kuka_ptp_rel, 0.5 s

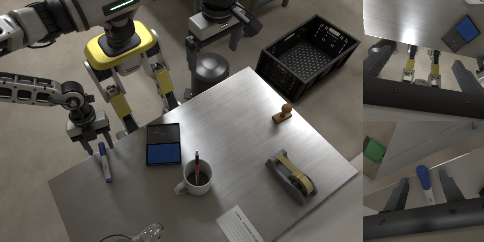R joints -47 123 27 138 64 -57 95, 352 -263 21, 30 -7 -95, 24 97 0, 55. L joints 129 22 -104 80 -55 98 -123, 443 86 295, 0 0 -100, 0 -100 0, 110. Torso joints 401. Camera 778 -201 759, -43 24 -87, 54 84 -4

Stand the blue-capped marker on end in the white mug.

R: PTP_REL {A1 -0.77, A2 0.39, A3 0.10, A4 -0.43, A5 -0.50, A6 0.38, A7 0.37}
